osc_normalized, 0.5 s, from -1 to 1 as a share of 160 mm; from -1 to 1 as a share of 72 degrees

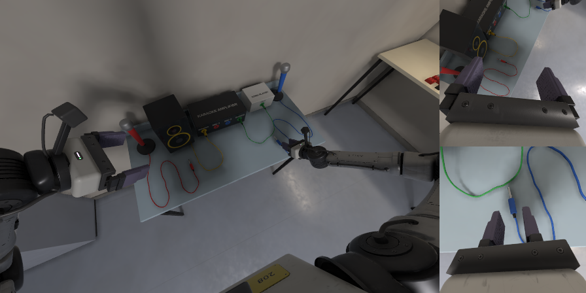R 399 -491 60, 77 3 -64, 4 -100 0, 34. L 413 111 442, 27 -69 -67, -95 -31 -6, 94. Camera 217 -25 744, 41 -17 -90, -39 -92 0

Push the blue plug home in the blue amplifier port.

[0.178, 0.019, -0.209, 0.000, -0.001, 0.051, 0.47, 0.000, 0.000, 0.000, 0.000, 0.000, 0.000, -1.00]
